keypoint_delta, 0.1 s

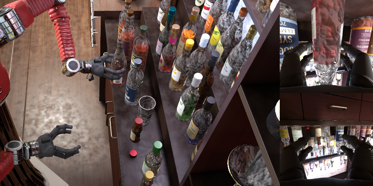R -147 1267 682, 88 23 42, -43 0 90, 85, tips 18 -50 147, 18 50 147, -18 50 147, -18 -50 147. L 29 1212 1059, 90 26 34, -35 0 94, 70, tips 18 44 147, 18 -42 147, -18 -39 147, -18 40 147. Camera 2188, 9 80 60, 99 -11 0

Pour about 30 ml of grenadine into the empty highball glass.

R500500500502500496498500504t500500500i500500500m500500500r500500500 L500500500506500485494500515t500486498i500523496m500521496r500478496
